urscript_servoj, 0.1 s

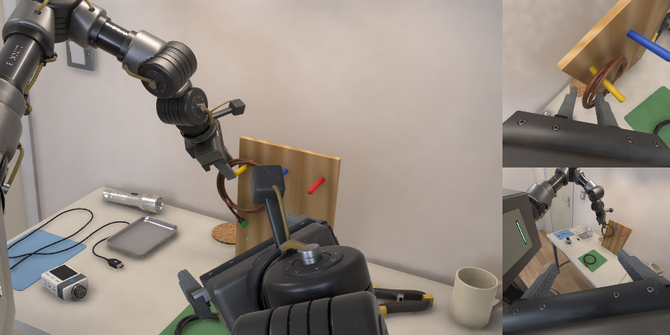R joints 78 43 -32 128 -60 28 -99, 395 -86 451, -7 94 -34, 92 20 35, 110. L joints -25 122 11 115 -52 -19 -59, 515 584 242, 51 37 -78, -2 -90 -44, 33. Torso joints 714. Camera 269 -623 791, 22 89 -41, 97 -22 4
servoj([1.3669, 0.7586, -0.5553, 2.2262, -1.0425, 0.4945, -1.7229]) # right
rq_move(0) # right
servoj([-0.4412, 2.1325, 0.1836, 2.0030, -0.9018, -0.3341, -1.0216]) # left
rq_move(179) # left
set_torso([0.714])

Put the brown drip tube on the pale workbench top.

servoj([-0.4427, 2.1339, 0.1844, 2.0022, -0.9015, -0.3332, -1.0210]) # left
rq_move(255) # left
